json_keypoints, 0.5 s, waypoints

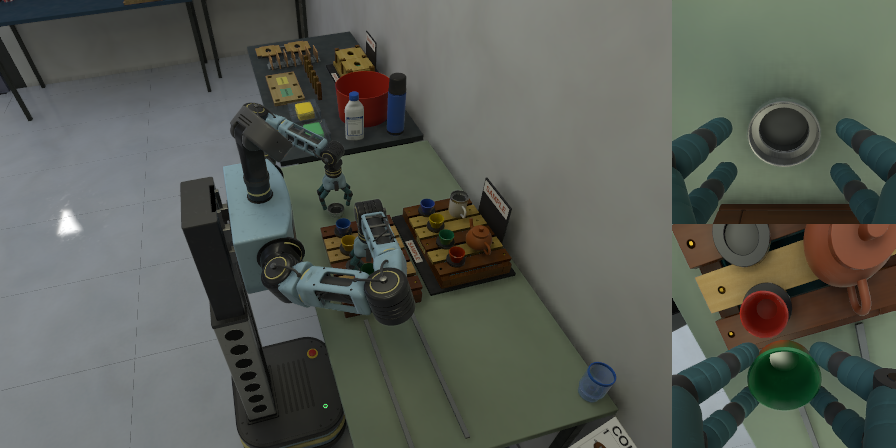R 316 -116 1018, 0 -1 -100, 95 -31 1, 34, tips 18 -25 131, 19 26 131, -19 26 131, -19 -26 131. L 324 337 895, 0 -1 -100, 100 -4 0, 71, tips 19 44 131, 19 -44 131, -19 -44 131, -19 44 131. Base. Camera 46 -969 2072, 15 70 -70, 97 -25 -4
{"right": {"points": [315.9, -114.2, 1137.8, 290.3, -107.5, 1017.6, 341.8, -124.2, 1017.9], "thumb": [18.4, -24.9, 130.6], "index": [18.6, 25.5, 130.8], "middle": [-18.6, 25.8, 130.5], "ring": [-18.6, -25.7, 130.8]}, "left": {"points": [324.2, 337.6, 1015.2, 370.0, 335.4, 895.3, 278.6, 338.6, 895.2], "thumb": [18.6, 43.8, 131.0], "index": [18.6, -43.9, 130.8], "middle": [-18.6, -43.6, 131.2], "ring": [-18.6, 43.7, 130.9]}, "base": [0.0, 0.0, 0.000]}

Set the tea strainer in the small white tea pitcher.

{"right": {"points": [308.8, -4.2, 1093.4, 290.2, 2.1, 973.5, 327.4, -10.0, 973.4], "thumb": [18.3, -22.5, 129.7], "index": [18.6, 20.8, 129.6], "middle": [-18.6, 20.9, 129.4], "ring": [-18.6, -20.6, 129.6]}, "left": {"points": [324.0, 338.2, 1015.2, 370.1, 335.8, 895.2, 278.3, 339.0, 895.1], "thumb": [18.6, 44.3, 130.9], "index": [18.6, -43.9, 130.6], "middle": [-18.6, -43.9, 131.2], "ring": [-18.6, 44.0, 130.9]}, "base": [0.1, 0.0, 0.000]}
